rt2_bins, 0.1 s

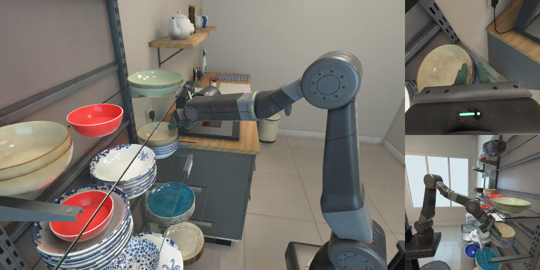R 630 -355 104, 63 -37 -69, -63 -75 -18, 24. Camera 409 408 519, 12 -86 -50, -99 -15 2

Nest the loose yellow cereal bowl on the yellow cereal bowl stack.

0 128 128 128 128 128 128 254
